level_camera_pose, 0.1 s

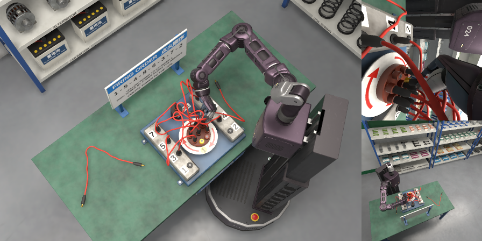R 119 1587 645, -36 67 -65, 88 0 -48, 1, tips 9 30 104, 13 49 105, 6 38 53, -8 36 47, -18 36 43. Base. Camera 1744, 1 93 38, 100 -1 0
R530897411464567435588500452001t500500500i500500500m500500500r500500500l500500500 B500500500

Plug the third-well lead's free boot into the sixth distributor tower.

R530897411464567435587500451000t506522491i504479490
